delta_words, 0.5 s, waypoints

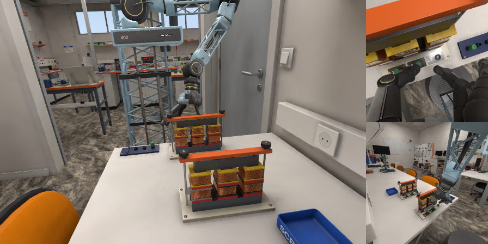R 7 338 859, -13 93 -36, -97 -3 26, 32, tips 0 -29 176, 30 120 160, 0 26 178, -30 121 160. Camera 430, -2 34 94, 100 6 0

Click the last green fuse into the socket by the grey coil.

R left 107 up 12 away 12 tipaway 15 cw 13 tipright 7 close 1t500500500i500504497m500501500r500503498
